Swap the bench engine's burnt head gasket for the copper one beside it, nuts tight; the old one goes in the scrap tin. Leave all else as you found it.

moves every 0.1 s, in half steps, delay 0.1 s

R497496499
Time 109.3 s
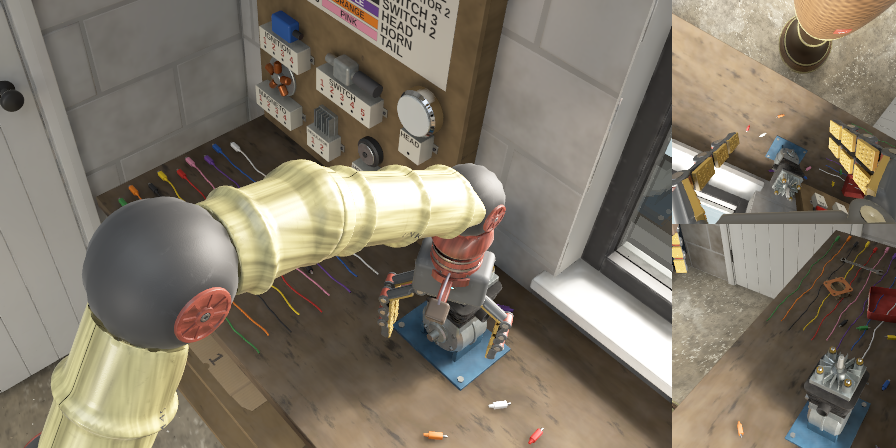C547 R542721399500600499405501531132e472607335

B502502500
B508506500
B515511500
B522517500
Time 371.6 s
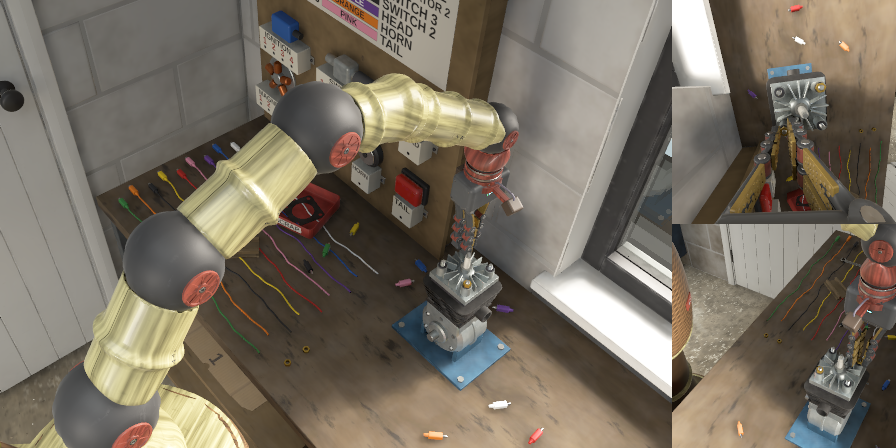C547 R568763483501600501413501450011e497645421

R495496498501616502500
R495496498501614502500
R495496498501614502500
R495496498499616503500
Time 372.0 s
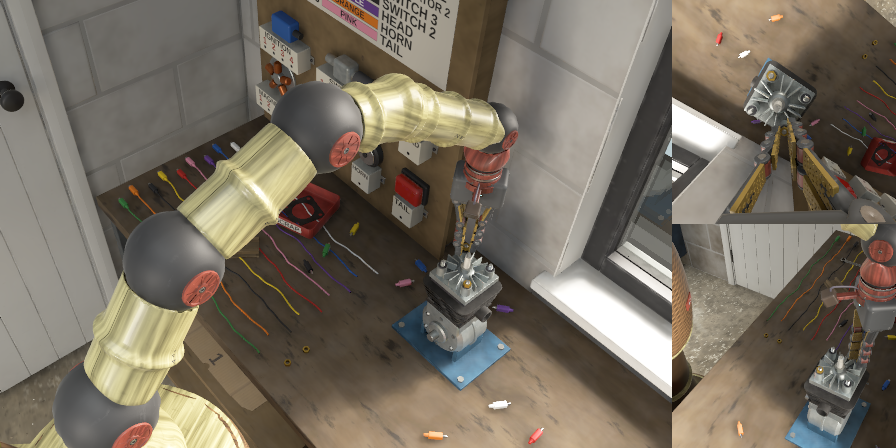C547 R568763483501600500406501534011e497645421

R495496498501616502500
R496496499501616502500
R496496499501616502500
R496496499501614502500
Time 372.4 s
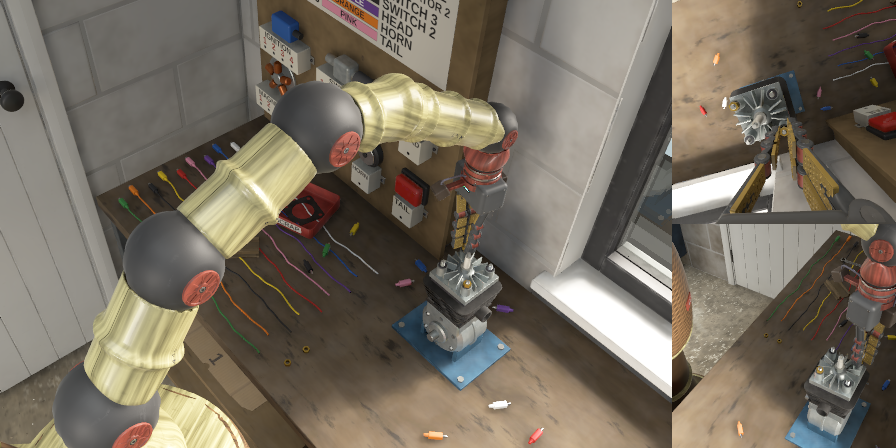C547 R568763483501600500466500594011e497645421

R496496499501614502500
R496496499501616502500
R497496499501616502500
R497496499500616500500
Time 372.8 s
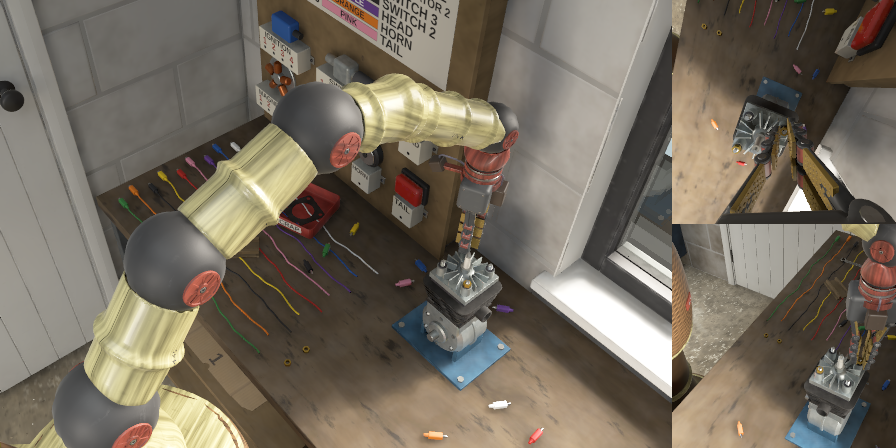C547 R568763483500600500550500586011e497645422

R497496499500616500500
R497496499500614500500
R497496497500614500500
R497496497501616502500
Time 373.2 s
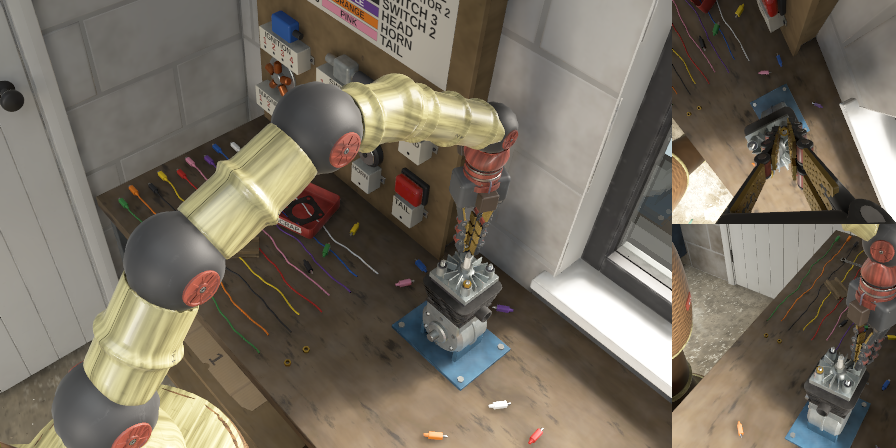C547 R567764484500600500600500506011e497645422

R497496497501608502510
R497496497500568500509
R497496497500526500500
hold
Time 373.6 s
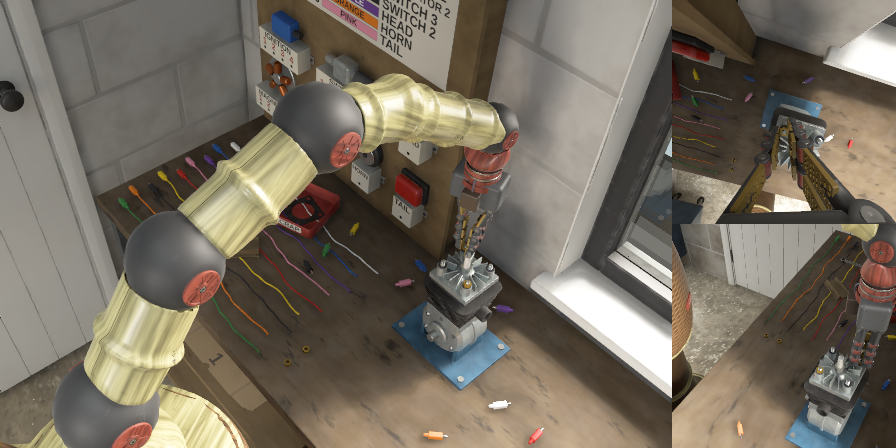C547 R568764484500600500585500447011e497645421

R497496497500490500500
R497496499499448498500
R497496499499406498500
R496496499499388498500
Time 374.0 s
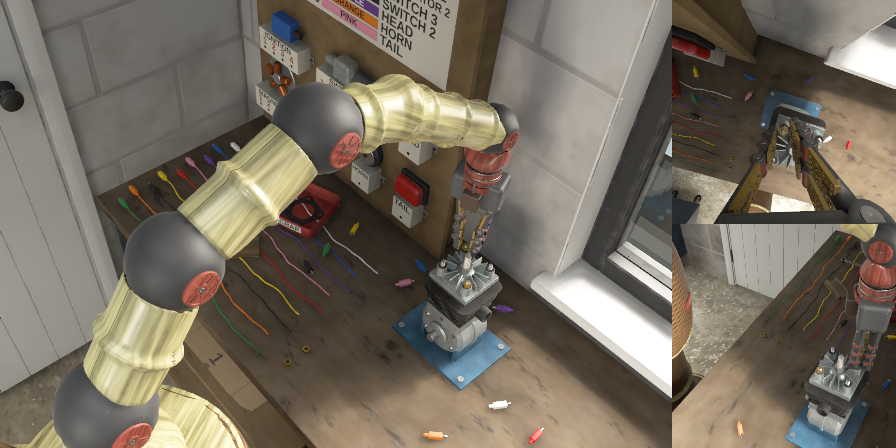C547 R568764483500600500592500460020e497645421

R497496499500386500500
R497494499500384500500
R497496499502384499500
R497496499502384499500
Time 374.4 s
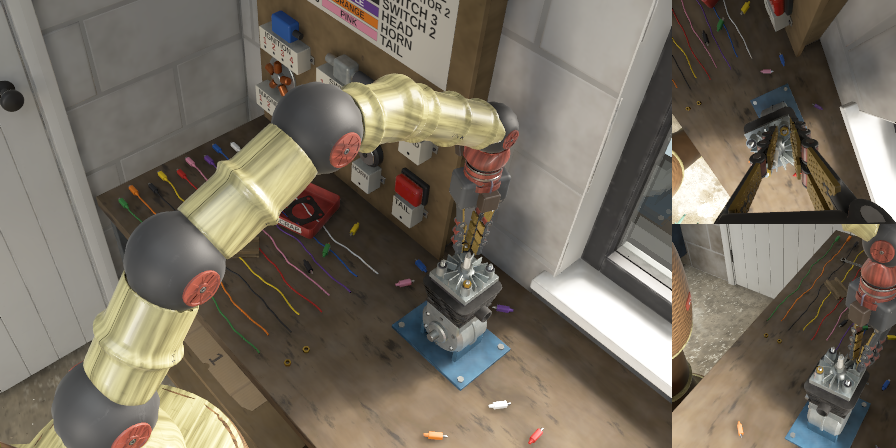C547 R568763483500600500590500543020e497645422

R497496497499386498500
R497496499499386498500
R497496499499384498500
R497496499502384499500
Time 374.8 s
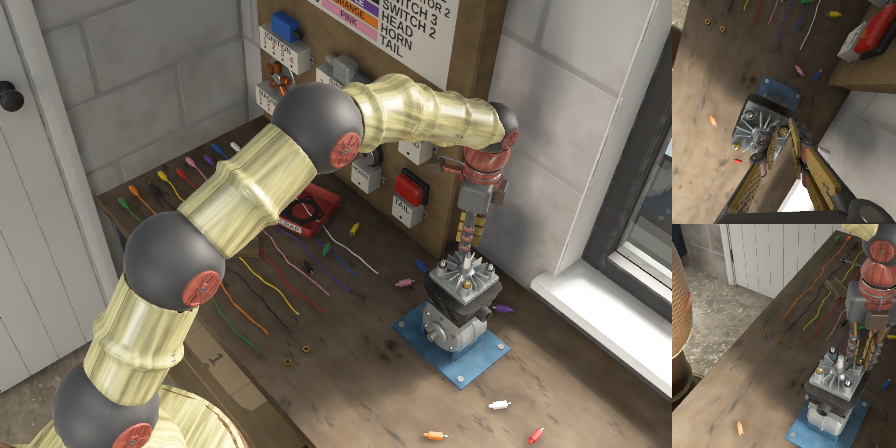C547 R567763483500600500525500597020e497645422

R497496497502384499500
R497496497499386498500
R497496499499386498500
R497496499499384498500
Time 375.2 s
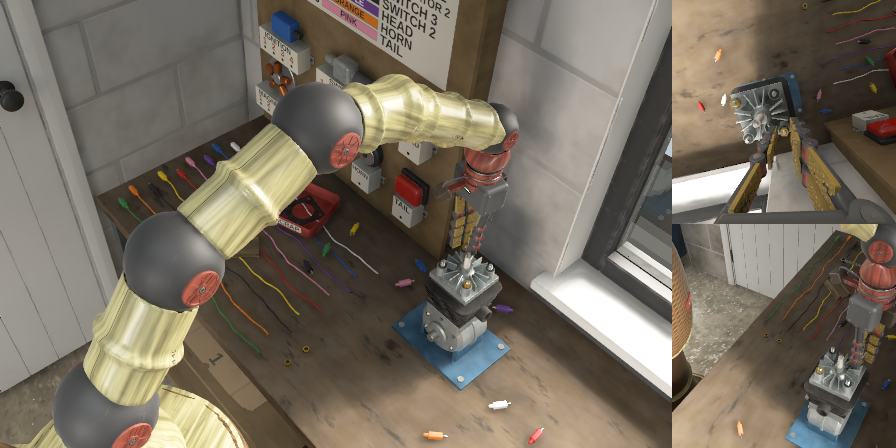C547 R568763483500600500442500582020e497645421

R497496499499384498500
R497496499500384500500
R497496497500384500500
R497496497501386497500
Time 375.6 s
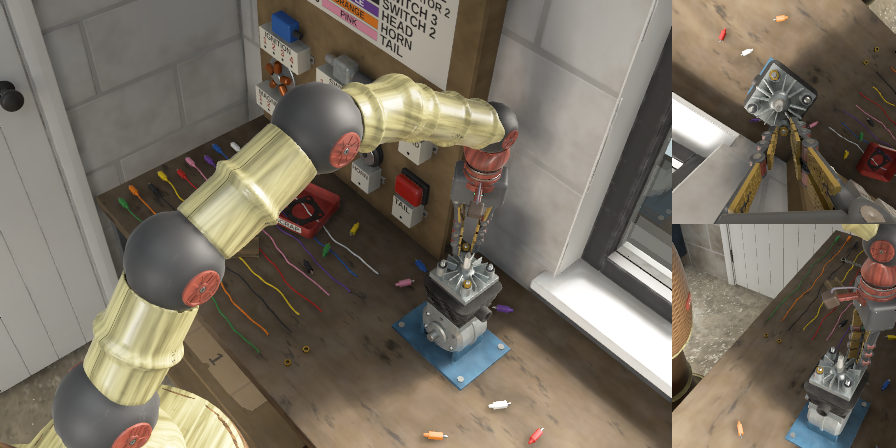C547 R568763484500600500400500508020e497645422

R497496499501386497500
R496496499499384498500
R496496499500384500487
R497496499500386500500
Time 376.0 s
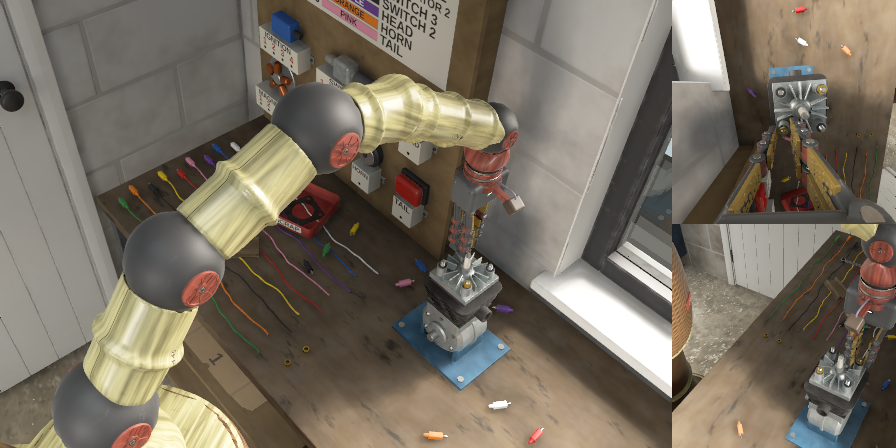C547 R567764483500600500430500429020e497645421

R499496496501394497500
R497496497501432497500
R497494497500476500500
hold
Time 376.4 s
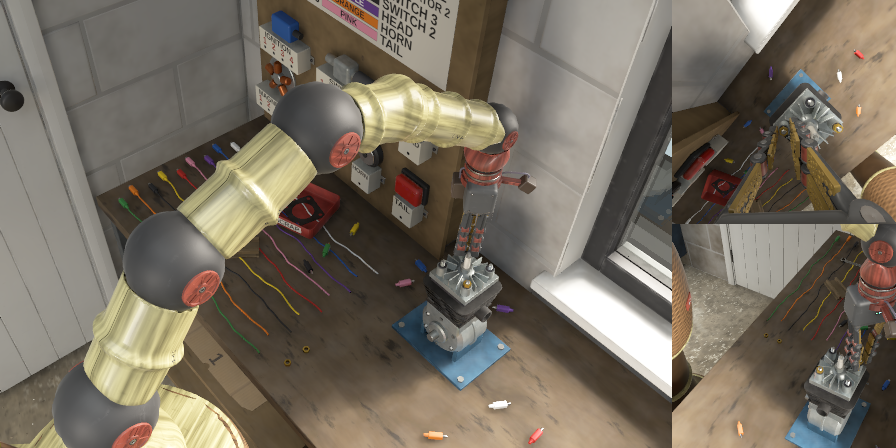C547 R568764483500600500494500400017e497645421

R497496497
hold
hold
R497496497500548500500
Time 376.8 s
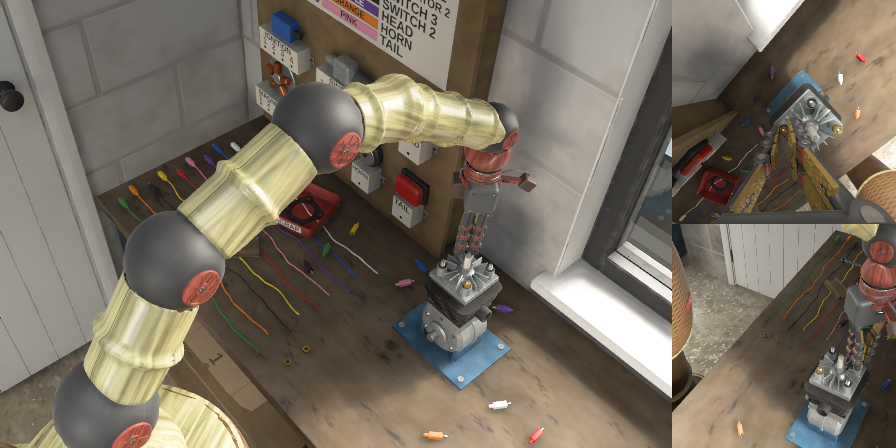C547 R567764483500600500496500400012e497645421

R497496497500596500500
R497496497500614500500
R497496497498616501500
R497496497499616503500
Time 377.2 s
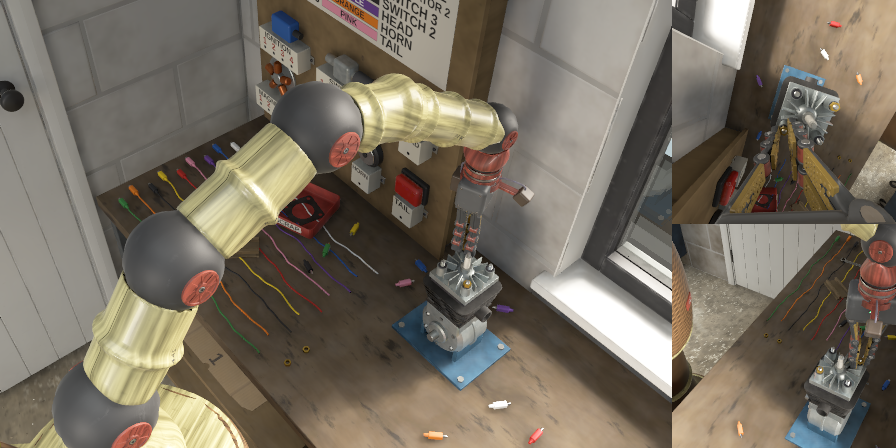C547 R567764484501600501443501418012e497645421

R497496497501616502500
R497496497501616502500
R497496497501616502500
R497496497499616503500
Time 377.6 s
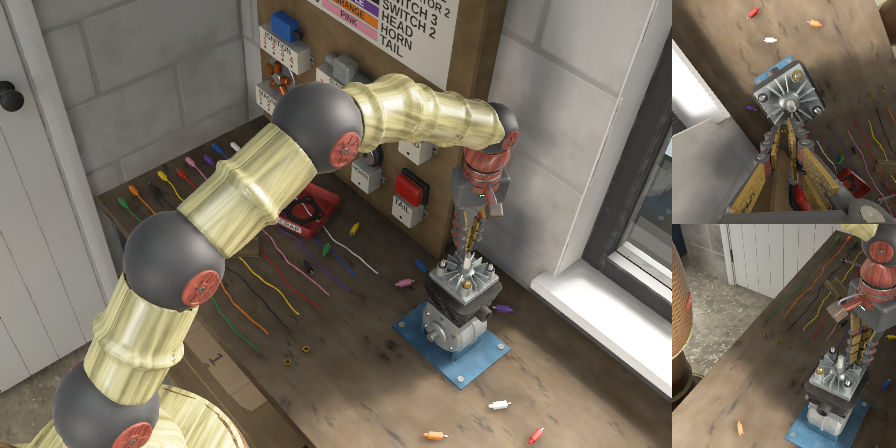C547 R568764484500600501400500491012e497645421

R497496497499616503500
R495496498499616503500
R495496498500616500500
R495496498500616500500
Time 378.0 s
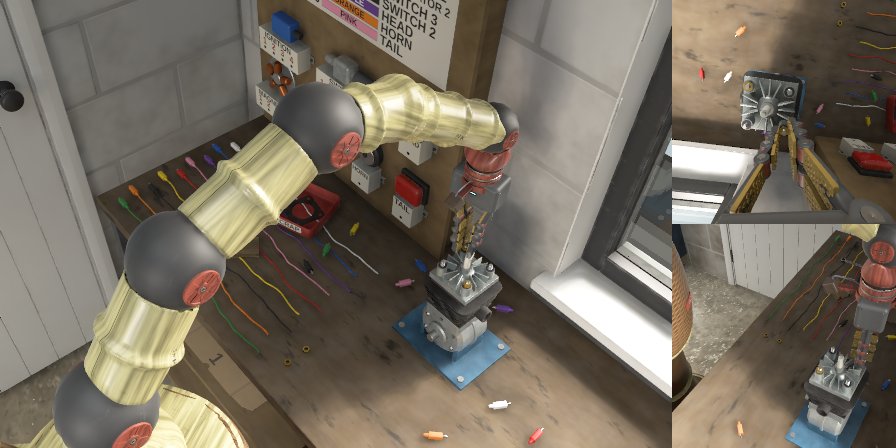C547 R568764484500600500429500571012e497645421

R495496498501616502500
R495496498501616502500
R495496498501616502500
R495496498501614502500
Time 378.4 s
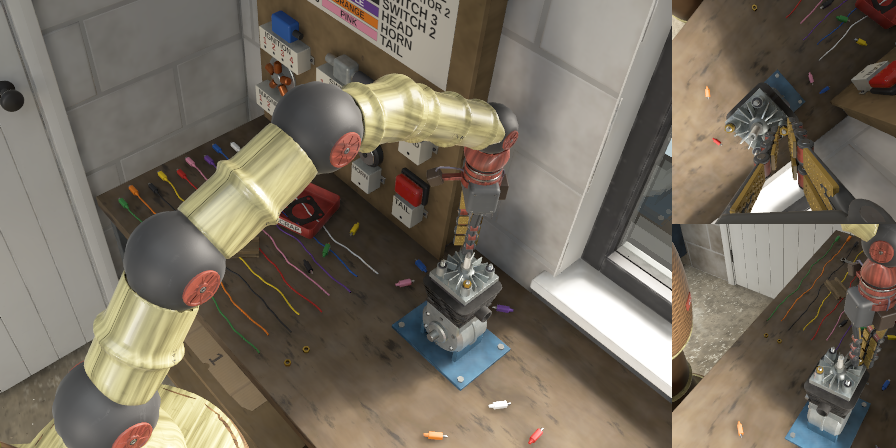C547 R568764483501600500509500600012e497645421

R495496498501614502500
R495496498501616502500
R496496499501616502500
R496496499501616502500
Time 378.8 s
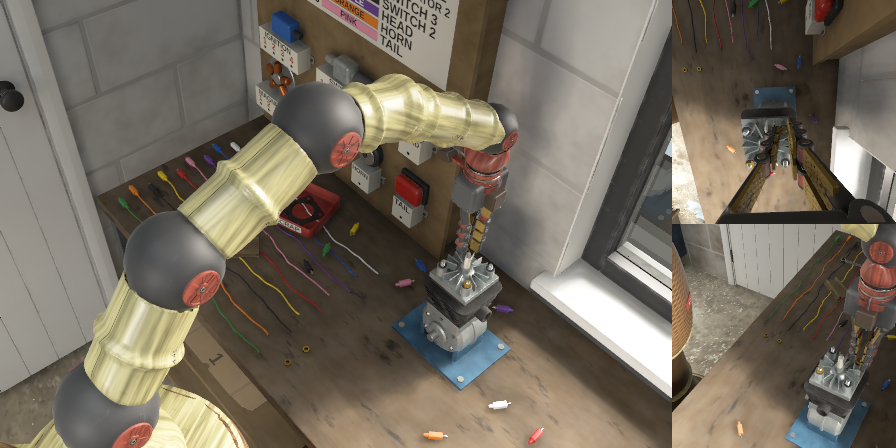C547 R568764483500600500582499557012e497645421

R496496499501616502500
R496496499499614503500
R496496499499606503510
R497496499500570500508
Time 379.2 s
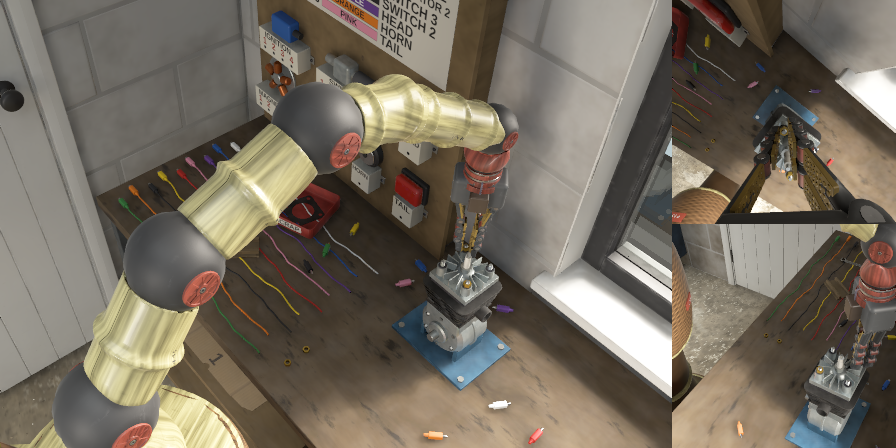C547 R568764483500600500597500474012e497645421

R497496499500528500500
R497496499500504500500
R497496499500488500500
R498496501502450499500
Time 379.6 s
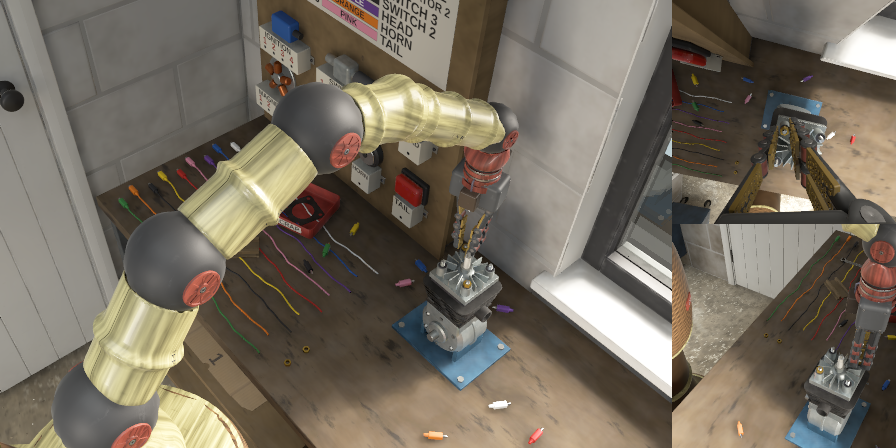C547 R567764484500600500584500445021e498645422

R497496503501408497500
R496496501499390498500
R493496498499388498500
R495496498500386500500
